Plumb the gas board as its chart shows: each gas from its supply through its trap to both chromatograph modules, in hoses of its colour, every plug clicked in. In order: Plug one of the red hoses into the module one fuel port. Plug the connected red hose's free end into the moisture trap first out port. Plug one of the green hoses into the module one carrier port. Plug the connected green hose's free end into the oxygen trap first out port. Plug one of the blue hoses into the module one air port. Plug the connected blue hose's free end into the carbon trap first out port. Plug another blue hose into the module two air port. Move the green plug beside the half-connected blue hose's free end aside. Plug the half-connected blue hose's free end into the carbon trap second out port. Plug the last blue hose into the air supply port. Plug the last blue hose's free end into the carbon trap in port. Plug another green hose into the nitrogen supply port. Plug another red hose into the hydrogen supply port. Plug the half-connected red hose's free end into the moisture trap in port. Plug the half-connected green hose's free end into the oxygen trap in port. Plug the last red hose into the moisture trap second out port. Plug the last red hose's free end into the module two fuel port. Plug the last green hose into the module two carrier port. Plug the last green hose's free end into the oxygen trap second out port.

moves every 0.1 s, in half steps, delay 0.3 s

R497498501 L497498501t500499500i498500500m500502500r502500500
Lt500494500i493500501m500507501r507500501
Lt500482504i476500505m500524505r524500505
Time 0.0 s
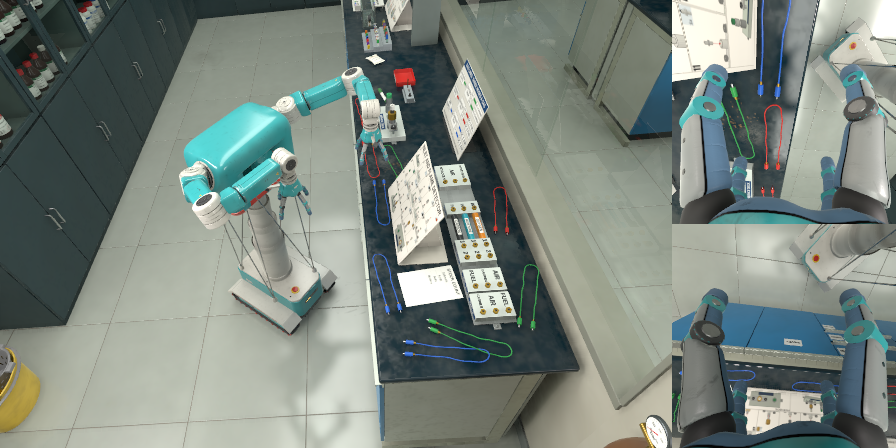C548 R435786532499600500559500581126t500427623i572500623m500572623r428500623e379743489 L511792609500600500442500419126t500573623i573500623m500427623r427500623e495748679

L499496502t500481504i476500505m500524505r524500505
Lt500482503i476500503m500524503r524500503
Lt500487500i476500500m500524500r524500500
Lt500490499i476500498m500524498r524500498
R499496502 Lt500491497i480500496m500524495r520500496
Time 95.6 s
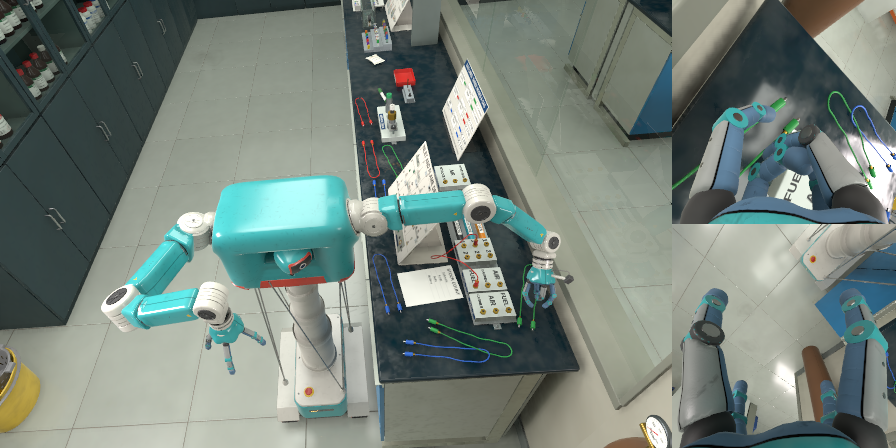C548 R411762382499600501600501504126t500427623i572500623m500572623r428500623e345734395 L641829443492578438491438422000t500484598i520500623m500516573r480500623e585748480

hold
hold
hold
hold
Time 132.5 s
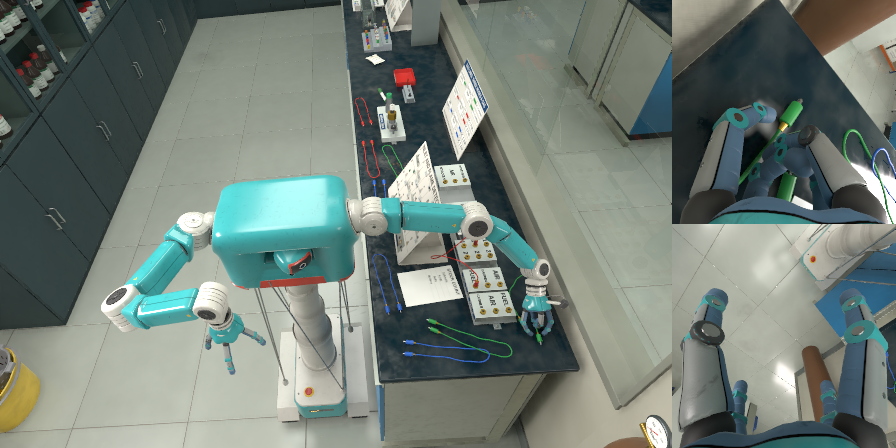C548 R411762382499600501600501505126t500427623i572500623m500572623r428500623e345734395 L640843427502571429501429429000t500484597i520500623m500516572r480500623e585758478

hold
Lr509500500
Li490500500r510500500
Lr510500500
Lr507500500
hold
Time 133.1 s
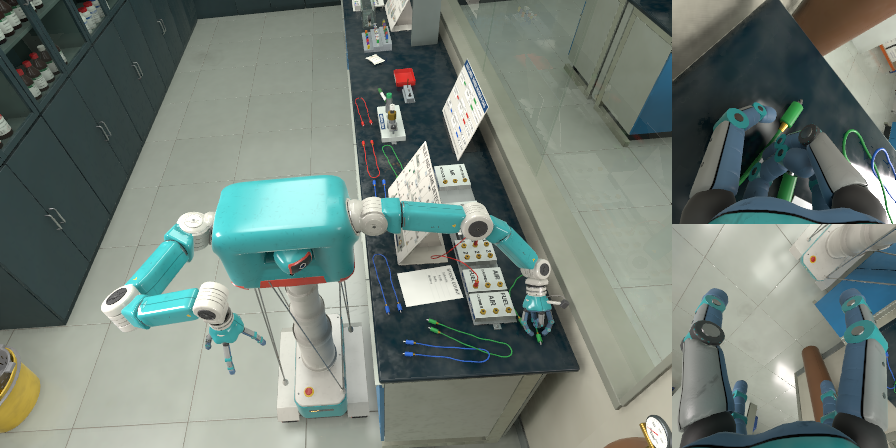C548 R411762382499600501600501505126t500427623i572500623m500572623r428500623e345734395 L640842427502571429501429429000t500484597i519500624m500516572r485500623e585758478

hold
Li498500500
hold
Lr502500499
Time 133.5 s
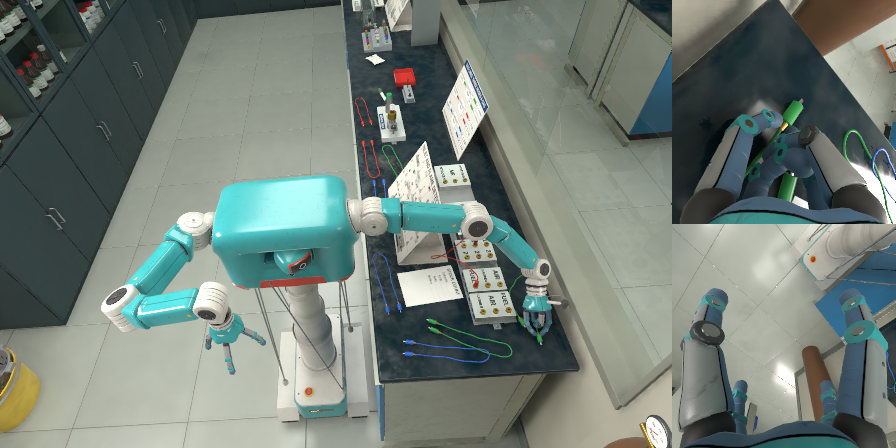C548 R411762382499600501600501505126t500427623i572500623m500572623r428500623e345734395 L640843427502571429501429429000t500484597i511500624m500516572r491500624e585758478

hold
Lr503500498
hold
hold
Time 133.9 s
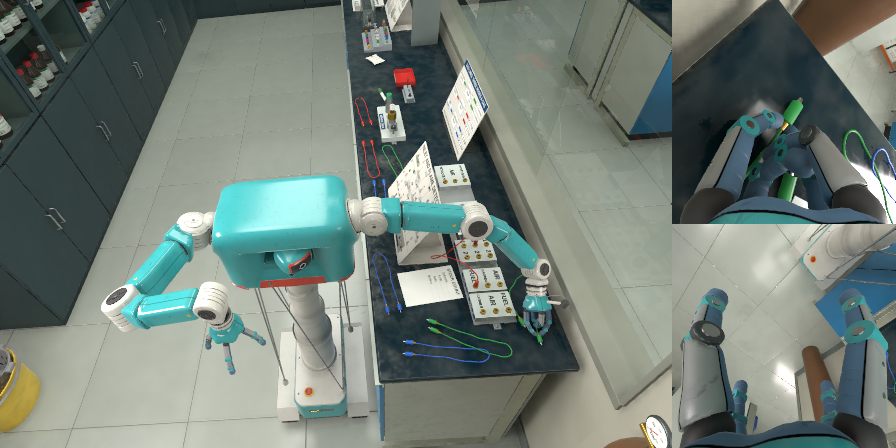C548 R411762382499600501600501505126t500427623i572500623m500572623r428500623e345734395 L640842427502571429501429429000t500484597i510500624m500517572r492500623e585758478

hold
Li498500500r494500499
Li499500500r490500500
Li501500500r490500499
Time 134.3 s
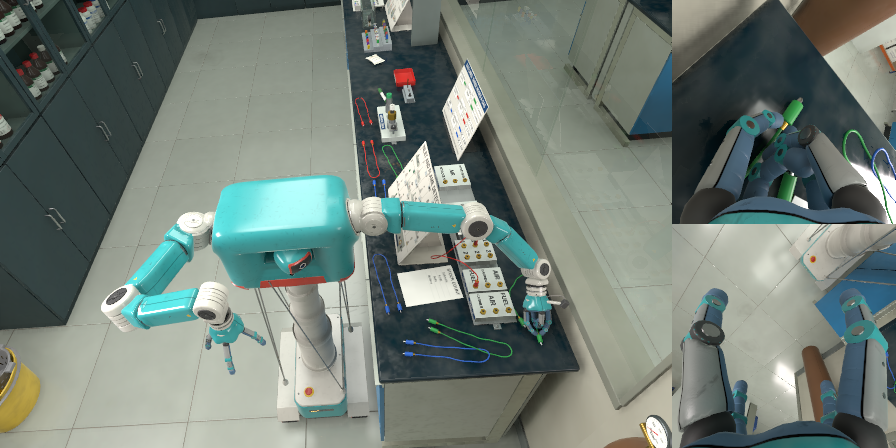C548 R411762382499600501600501505126t500427623i572500623m500572623r428500623e345734395 L640842427502571429501429429000t500484597i510500624m500516572r493500622e585758478

Li503500500r496500501
Li505500500r501500501
Li507500500r503500501
L499498502i508500501r503500500
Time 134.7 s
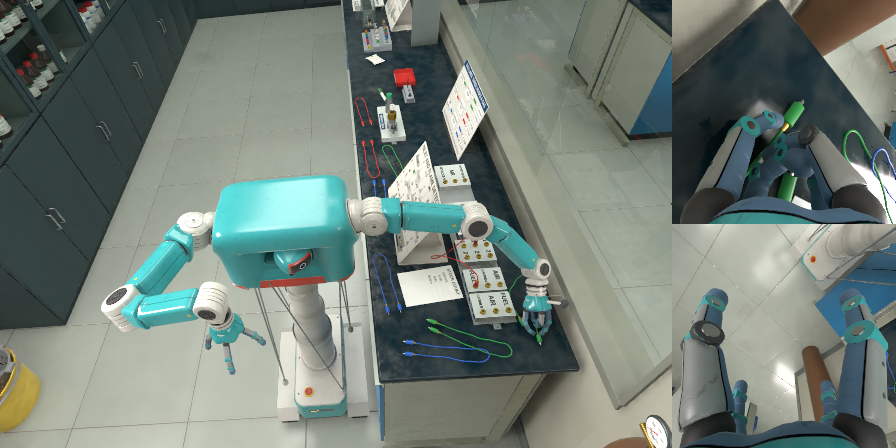C548 R411762382499600501600501505126t500427623i572500623m500572623r428500623e345734395 L640843427502571429501429429000t500484597i510500624m500516572r484500622e585758478

Li507500503
Li504500504
Li499500502
Li496500501
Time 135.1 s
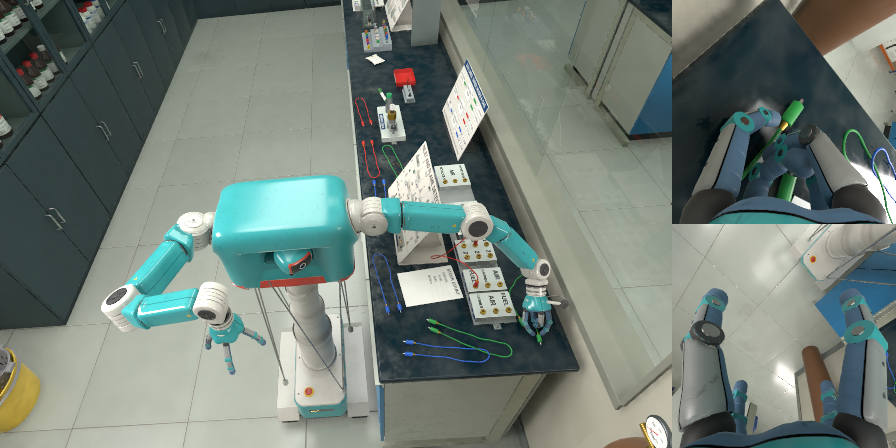C548 R411762382499600501600501505126t500427623i572500623m500572623r428500623e345734395 L640843427501571429501429429000t500484597i515500624m500516572r487500623e585758478

Li494500500
Li493500499
Li493500497
L499500497i495500496
Li500500497
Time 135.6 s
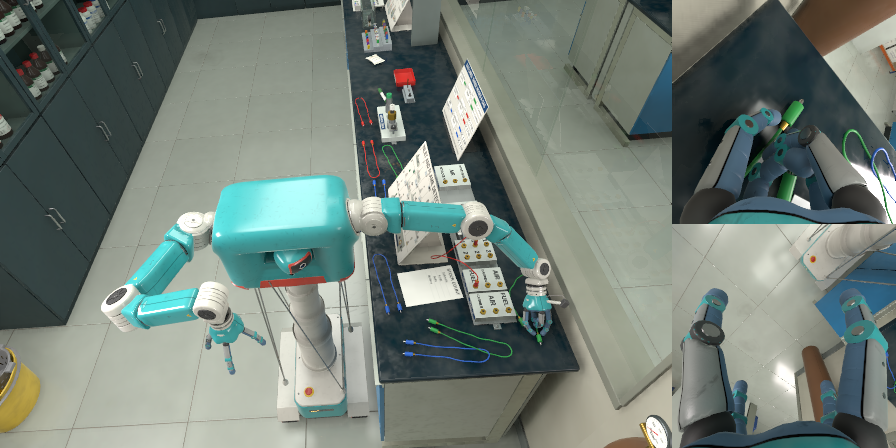C548 R411762382499600501600501505126t500427623i572500623m500572623r428500623e345734395 L640842427502571429501429429000t500484597i512500626m500516572r487500622e585758478

Li505500499
Li505500501r501500500
Li504500502
Li503500501r500500501
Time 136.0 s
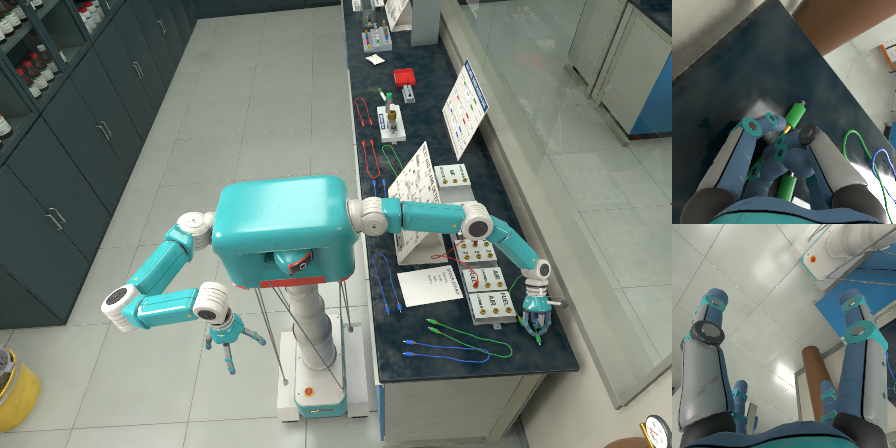C548 R411762382499600501600501505126t500427623i572500623m500572623r428500623e345734395 L640843427501571430501430429000t500484597i507500622m500517571r487500622e585758478

Li497500500r504500500
Lr504500500
Lr504500500
Li498500500
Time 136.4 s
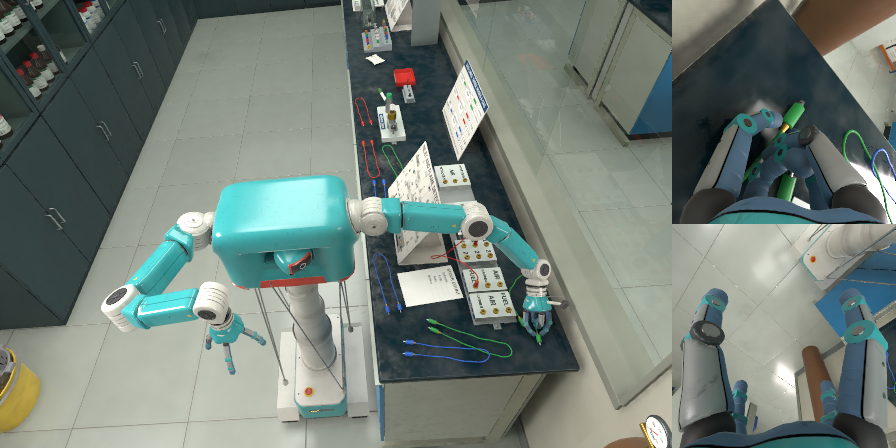C548 R411762382499600501600501505126t500427623i572500623m500572623r428500623e345734395 L640843427501571430501429429000t500484597i512500623m500516572r487500623e585758478

Li497500500r503500500
Lr504500499
Li496500499r505500499
Li496500498r505500499
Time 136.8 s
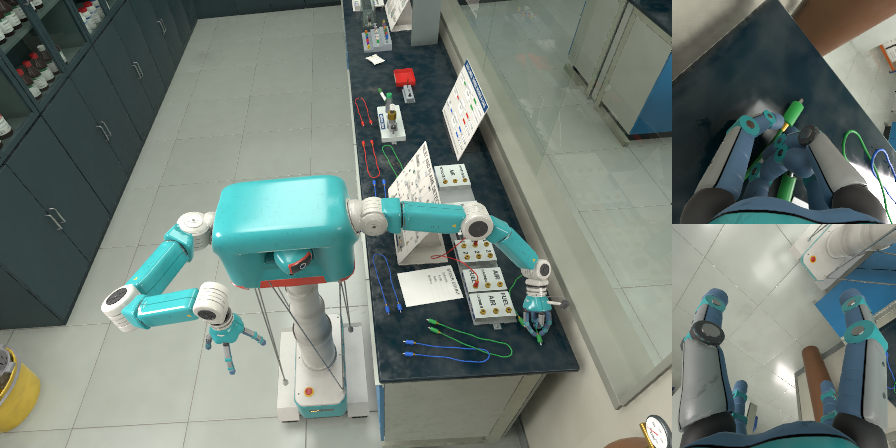C548 R411762382499600501600501505126t500427623i572500623m500572623r428500623e345734395 L640842427501571429501429429000t500484597i509500624m500516572r490500623e585758478

Li495500497r505500498
Li495500496r505500497
hold
hold
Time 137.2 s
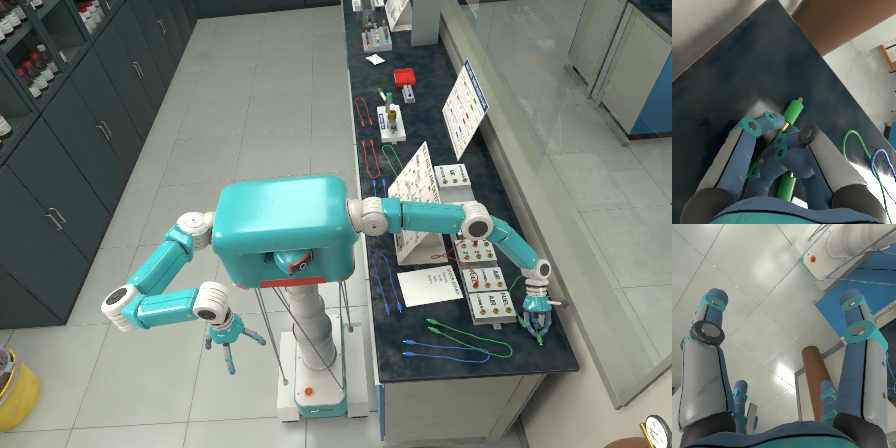C548 R411762382499600501600501505126t500427623i572500623m500572623r428500623e345734395 L640842427501571429501429429000t500484597i509500624m500516572r492500624e585758478

hold
L499490502
L499482502
L501470503
